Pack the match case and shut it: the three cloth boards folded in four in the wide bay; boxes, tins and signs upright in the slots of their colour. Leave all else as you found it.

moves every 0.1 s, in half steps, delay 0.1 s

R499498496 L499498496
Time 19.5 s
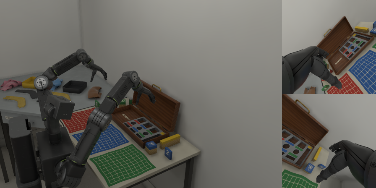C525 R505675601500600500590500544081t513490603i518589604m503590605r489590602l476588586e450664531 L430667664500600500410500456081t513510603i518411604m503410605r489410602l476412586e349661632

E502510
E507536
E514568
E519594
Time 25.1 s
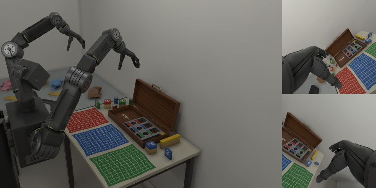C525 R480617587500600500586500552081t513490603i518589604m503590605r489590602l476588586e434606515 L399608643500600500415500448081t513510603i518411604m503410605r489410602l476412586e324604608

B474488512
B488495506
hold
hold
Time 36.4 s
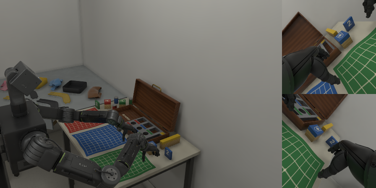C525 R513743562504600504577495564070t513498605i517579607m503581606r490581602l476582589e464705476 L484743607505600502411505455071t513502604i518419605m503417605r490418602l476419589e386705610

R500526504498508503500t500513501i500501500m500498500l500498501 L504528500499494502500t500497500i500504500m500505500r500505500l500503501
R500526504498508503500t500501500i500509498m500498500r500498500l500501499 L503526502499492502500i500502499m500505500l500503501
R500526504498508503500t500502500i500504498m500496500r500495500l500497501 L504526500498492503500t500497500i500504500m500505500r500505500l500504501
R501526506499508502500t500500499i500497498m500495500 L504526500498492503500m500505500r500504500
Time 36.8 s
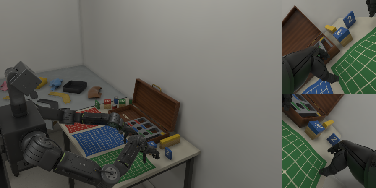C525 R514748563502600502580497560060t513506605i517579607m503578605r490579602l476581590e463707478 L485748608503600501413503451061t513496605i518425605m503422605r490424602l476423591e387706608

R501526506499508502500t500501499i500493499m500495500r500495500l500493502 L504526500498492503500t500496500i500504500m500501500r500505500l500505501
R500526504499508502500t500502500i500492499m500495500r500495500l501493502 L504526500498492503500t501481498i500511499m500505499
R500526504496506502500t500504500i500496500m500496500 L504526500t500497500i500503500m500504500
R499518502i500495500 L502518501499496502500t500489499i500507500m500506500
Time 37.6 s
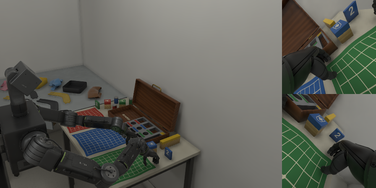C525 R514755564500600500584500555039t513516604i517567605m504568605r490570602l477572592e461708483 L486755608500600499416499446044t512487604i518432605m504431605r490430602l476428592e391707603

hold
Rm500502500
hold
R496496500
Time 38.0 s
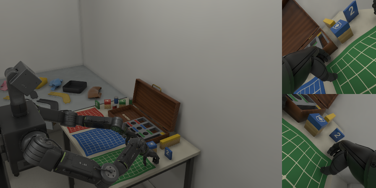C525 R514755564500600500584500554048t513509604i517569605m504570605r490570602l477572592e461709483 L486755608500600499416500446048t512490604i518430605m504431605r490430602l476428592e391707603

hold
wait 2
R498502499 L498504499
R498508499 L498510499
R498512499 L498514499
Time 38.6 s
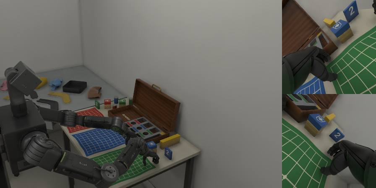C525 R514755564500600500584500554048t513509604i517569605m504570605r490570602l477572592e461709483 L486755608500600499416500446048t512490604i518430605m504431605r490430602l476428592e391707603

R498514499 L498514499
R497512501 L498512499
R497510501 L498508499m500499500
L497506501
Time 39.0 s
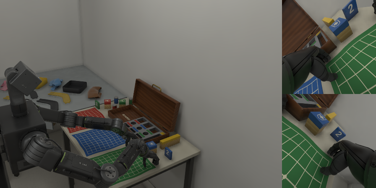C525 R514758564500600500584500554048t513509604i517569605m504570605r490570602l477572592e460710484 L486758608500600500416500446047t512490604i518430605m504431605r490430602l476428592e391708602

R498504499 L497506501
hold
Lm499499501
R498500499
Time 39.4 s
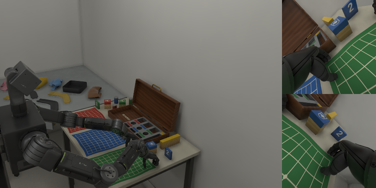C525 R514758564500600500584500554048t513509604i517569605m504570605r490570602l477572592e460710484 L486759608500600500416500446048t512491604i518430605m504431605r490430602l476428592e391708602

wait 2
Rt500503500i500499500r500496500l500496500 Lt501497500i500502500m500501500r500505500l501505500
Rt500513499i500494500m500497500r500494500l500494500 Lt501487499i500506500m500503500r500507500l501506500
Rt500504500i500496500m500495500r500496500l500497500 Lt502476496i500512499m500506499
Rt501514498i500493499r500496500l500497500 Lt503463488i500520496m500512497r500504500l500503500
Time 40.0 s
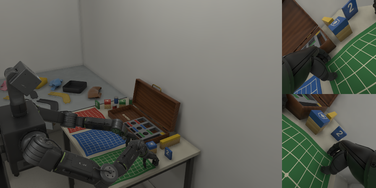C525 R514758564500600500584500554038t513516604i517565605m504568605r490565602l477567592e460710484 L486759608500600500416500446034t513481604i518436605m503433605r490436602l477434592e391708602

Rt502527492i500485497m500491498r500495500l500495500 Lt504466486i499521495m500514497r500505500l500505500
Rt502529491i500484497m500491498r500495500 Lt499517504i500493501m500498501r500499500l500499500
Rt501514496i500491499m500493499r500494500l500494500 Lt498531508i500485502r500497500l500497500
Rt498476505i500512502m500505501r500504500l500505500 Lt498536507i501483502
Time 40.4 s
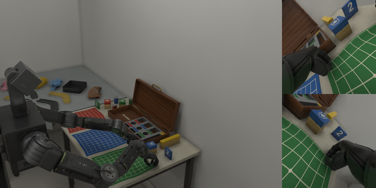C525 R514759564500600500584500554003t514540598i517552603m504559603r490561602l477562592e460710484 L486759608500600500416500446011t514466601i517445604m503441604r490438602l477436592e391708602

Rt498469507i500516502m500507502l500506500 Lt499516502i501487501m500495501
Ri500513502 Lt500509500i500498500m500498500
Rt500490501 L497498501t500503500i500503500
Rt500497500i501500500 Lt500502500
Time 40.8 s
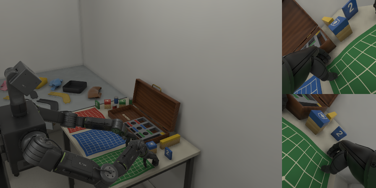C525 R514758564500600500584500554041t512512605i517567606m504565605r490565602l477567592e460710484 L486759608500600499416499446045t512490604i518432605m503435605r490435602l477433592e391708602

Ri500499500 Lt500500501i500503500
Ri500498500 Lt500499500
L498500499t500498500
Rt500501500 Lt500496500i500502500m500501500r500503500l500502500
R497502498t501502500l500499500 L498502496t500499500i500499500m500500501r500502500
Ri500497500m500499500r500499500 L496502495t501494500i500502500m500501500
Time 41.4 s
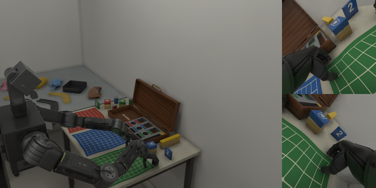C525 R514758564500600500584500554041t512512605i518565606m504565605r490565602l477567592e460710483 L486758608500600499416499446042t512489605i518436605m503435605r490437602l477434592e391708602

R497504498t501503500r500496500l500495500 Lt501482497i500509499m500505499r500504500l500505500
Rt501515498i500492499m500496499r500493500l500494500 Lt503467491i499517497m500509498
Rt502528492i500485496m500492498l500494500 Lt500501500i500499500m500501500r500502500l500502500
Rt500501500i500499500m500499500r500498500l500499500 Lr500497500l500496500
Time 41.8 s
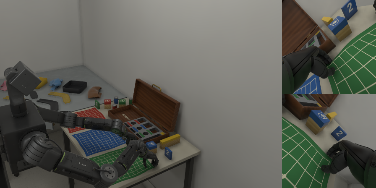C525 R514759564500600500584500554030t513519604i518561605m504562605r490560602l477562592e460710483 L486759608500600500416499446012t514468601i517447604m503441604r490440602l477439592e391708602

Rt499490502i500505501m500502501r500504500l500504500 Lt499518504m500494502r500496500
Rt499484504i500510502l500504500 Lt500510501i500493501
Rt500491501i500509501m500503501 L497502501t500506501i500498501m500499501
Rt500493500m500501500 Lt500505500m500499500
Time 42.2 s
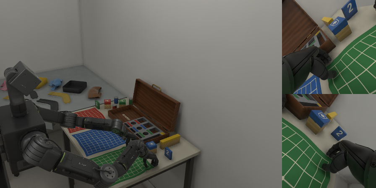C525 R514759564500600500584500554030t512519604i518562605m504562605r490563602l477564592e460710483 L486759608500600500416500446035t513484604i518436605m503437605r490436602l477434592e391708602

Ri500504500 Li500501500
Rt500498501i500502500m500499500r500499500l500499500 Lt500500501i500502500m500501500r500501500
Rt500502500i500499500r500495500l500496500 Lt500493499i500504499r500506500l500505500
Rt501516497i500492499m500496499l500495500 Lt501479496i500511498m500506499l500507500
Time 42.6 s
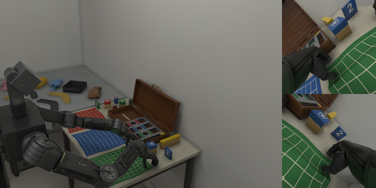C525 R514759564500600500584500554036t512516604i518565605m504562605r490562602l477563592e460710483 L486758608500600499416500446036t513486605i518438605m503437605r490438602l477435592e391708602

Rt503530490i500483496m500492497r500496500 Lt503466488i500517495m500509497r500505500
Rt505539482i499477493m500489496r500497500 Lt500503501i500498501m501500500r500501500l500501500
Rt499489503i500503501m500502501r500503500l500503500 Lm500497501r500496500l500496500
Rt498476508i500511504m500506503r500503500 Lt498521506i500489503m500493503
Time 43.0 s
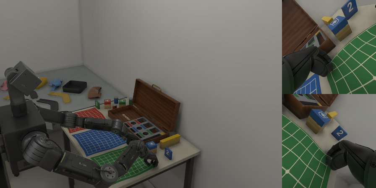C525 R514759564500600500584500554000t514542597i517551602m504553602r490558602l477560592e460710483 L486759608500600500416500446011t514468601i518447604m504442604r490442602l477440592e391708602

Rt498470508i501512503 Li500491501m500496501
Rt499488502i501509502m500502501r500499500l500499500 Lt500504500i500496500m500501500r500501500l500501500
Rt500494501m500499500 Lt500502500m500503500
Li500502500
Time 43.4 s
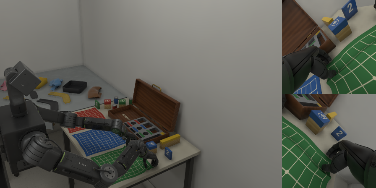C525 R514758564500600500584500554031t512518605i518562606m503560605r490560602l477562592e460710483 L486758608500600499416500446032t512482604i518437605m503438605r490439602l477437592e391708602

Rt500502500i500497500m500497500r500498500l500497500 Lt500498500i500504500m500503500r500503500l500502500
R498504499t501509498i500494499m500498499r500495500l500495500 Lt501494499r500505500l500504500
Rt502523493i499487497m500495498 Lt502477494i500511497m500506498l500505500
Rt504534486i499481494m500492497r500496500l500496500 Lt504463484i499519494m500510496r500504500
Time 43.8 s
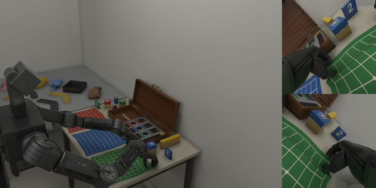C525 R514759564500600500584500554024t513522604i518559605m504557605r490557602l476558592e460710483 L486759608500600500416500446026t513479604i518440605m503442605r490443602l477441592e391708602

Rt504533483i499480493m500490497 Lt505463480i499522492m500512496r500503500l500503500
Rt503522487i500485494m500491497r500497500l501497500 Lt503477486m500510497r500504500l500504500
Rt502515492i500487496m500495499r500496500l501496500 Lt502487493i500513496m500505499r500504500l500505500
Rt501508497i499490497m500498500r500496500 Lt501493498i500510498m500502501r500504500l500505500
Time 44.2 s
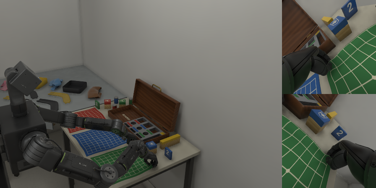C525 R514759564500600500584500554000t514542598i518551603m503550602r490553602l477554592e460710483 L486759608500600500416500446000t514458598i517448603m503451602r490447602l477445592e391708602

Rt501506498i499491497m500497500r500496500l500496500 Lt501497499i500509498r500504500l500504500
Rt500503500i499493498m500498500r500497500l500497500 Lt500499501i500507499r500504500l500503500
Ri499492498r500497500 Lt500500501l500503499
Rt501504499m500497500l500498500 Lt500501501i500506499m500501500r500502500
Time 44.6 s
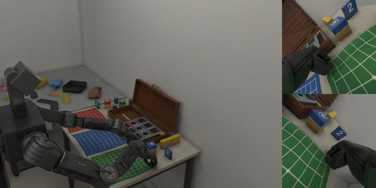C525 R514759564500600500584500554000t514541599i518551605m503550604r490548602l477549592e460710483 L486759608500600500416500446000t514460600i517449605m503452604r490453602l476451592e391708602

Rt502515492i499485495m501493498 Lt501492497i500510497m501503499r500502500l500502500
Rt503520488i499482493m501492497r500499500 Lt501488495i500512496m501504499
Rt505525483i499479490m501490495r500499500l500499500 Lt503477486i500519492m501508497
Rt505526482i499478489r500498500l500498500 Lt504472480i499522489m500510495r500501500l501501500
Ri500477489m500490495 Li496522489m500510495r500501500l501502500
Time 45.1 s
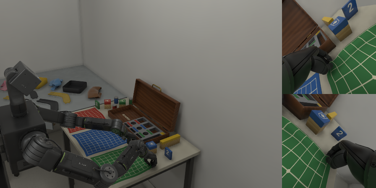C525 R514759564500600500584500554000t513542600i517550605m504548604r490546602l477548592e460710483 L486759608500600500416500446000t516459600i523451605m504454604r490454602l476453592e391708602

Rt505526481m500489495r500498500 Li492519491m500509496r500502500
Rl500499500 Lt505475482i495521490l500502500
Rt505526481l500499500
Ri499476488 Lt505475482i496523489m502509496r500501500
Lr500501500l500501500
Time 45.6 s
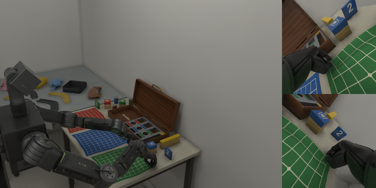C525 R514759564500600500584500554000t514542600i518551605m502547604r490544602l477546592e460710483 L486759607500600499416500446000t513456599i520450605m502455603r490456602l477455592e391708602

Rr500499500 Lt506475481
Lr500501500
Lt505474481
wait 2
Li496524488m501510495
hold
R498500499 L497500501
R495492497 L494492498l500501500
R493484496 L492484497
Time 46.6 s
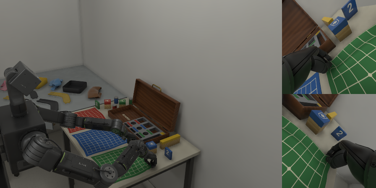C525 R514759564500600500584500554000t514542600i517551605m502547604r490543602l477546592e460710483 L486759608500600499416500446000t513456599i520450605m503455604r490458602l477456592e391708602

R490476493t505527481 L490476493
R488472492m502490495 L488470492
R487470494l500499500 L487470494
R488470492i499475488m501489495 L487470494
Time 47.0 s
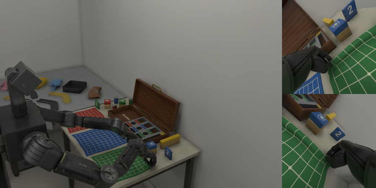C525 R513756563500600500584500554000t514543600i517551605m503547604r490543602l477546592e461710481 L485756607500600500416500446000t513456600i520450605m503455604r490458602l477457592e389708603

R485468490501500498500 L483470489501500498500
R478466486503500495500 L478468486503500495500
R472466484504500493500t505527480r500499500 L473466483504500493500
R471466482504500493500i498474488l500499500 L471464482504500493500
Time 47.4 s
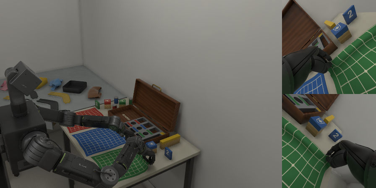C525 R511751562501600501584499554000t514543600i518551606m502546604r490543602l477545592e461709478 L483751605501600500416501446000t513456600i520450605m503455604r490458602l477457592e387708606

R470466483503498495500 L470464483504500493500
R473466483503498495500m502489495 L472466484503500495500
R473466483504500493500 L472466484504500493500
R471466482504500493500t505528480r500499500 L471466482504500493500
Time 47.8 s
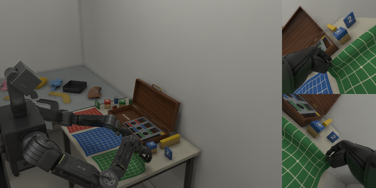C525 R506745559505600503584494555000t514543600i519550606m502546604r490542602l477544592e461709472 L478745603505600503416506446000t513456600i520450605m503455604r490458602l477457592e383710609

R468468479504500493500i497475487 L466468478504500493500
R465470477504500493500i497474487m503489494l500499500 L463470476504500493500
R463472476505500492500t505528479 L461474475505500492500e479494522
R460474477505500492500 L460474474505500492500e483468537
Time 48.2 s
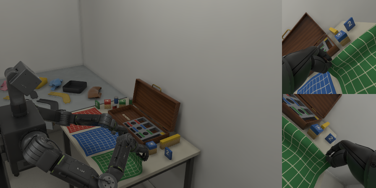C525 R502740556509599506583489554000t514543600i519550606m502546605r490542602l477544592e461710467 L474740599509599506417511446000t513456599i520450605m503455604r490458602l477457592e379711611

R460474477505500492500 L460474474505500492500e491438551
R464478479504500493500m498487493 L462478478504500493500e495428552
R475484484 L471486486e499444535
hold
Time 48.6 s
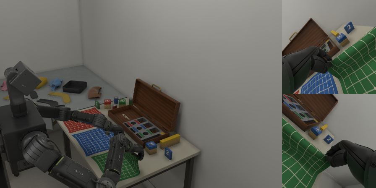C525 R496736552514599509583483554000t515543600i519551606m506547605r490541602l477543592e460710461 L468736595514599509417517446000t513455599i520450605m503455604r490458602l477457592e377704618

hold
hold
hold
hold
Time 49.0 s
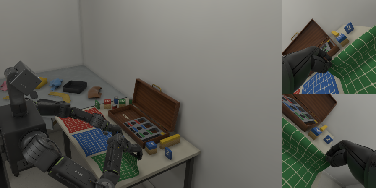C525 R494735551515598509583483554000t515544600i519551606m505547605r490541602l477543592e459710460 L466735595515598509417517446000t513455599i520450605m503455604r490458602l477457592e376700620

hold
hold
hold
hold
hold
L498498499
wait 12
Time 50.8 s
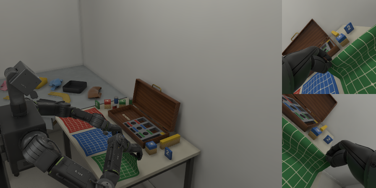C525 R494735551515598509583483554000t515543600i519551606m505547605r490541602l477543592e459710460 L466735594515598509417517446000t513455599i520450605m503455604r490458602l477457592e377700620

hold
hold
hold
hold
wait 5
